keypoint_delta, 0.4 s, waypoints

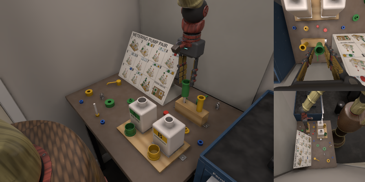R 182 421 633, 0 100 1, -63 0 78, 39. Base. Camera 610, -5 59 80, 100 8 0

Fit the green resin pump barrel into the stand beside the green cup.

R463449487496501502502501495 B500500500
